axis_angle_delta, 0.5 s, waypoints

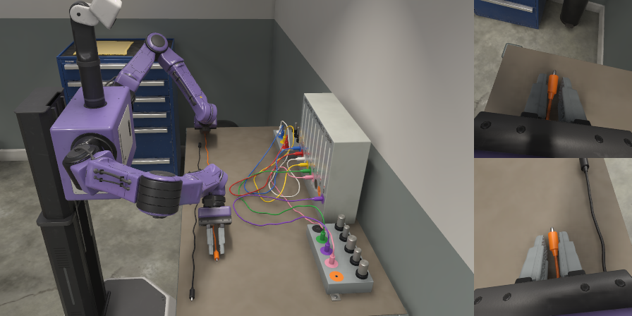R 408 -314 868, 3 -71 -71, -100 -4 0, 20. L 383 481 868, -3 71 -71, 100 4 -1, 20. Base. Camera 382 -1207 1684, 8 87 -50, 100 -8 2

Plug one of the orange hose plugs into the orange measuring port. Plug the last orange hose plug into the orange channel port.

right position: 0.0 0.0 -0.1; gripper: 0.0
left position: 0.0 0.0 -0.2; rotation: 0.47 -0.85 -0.22 0.3; gripper: 0.0
base: 0.0 0.0 0.0
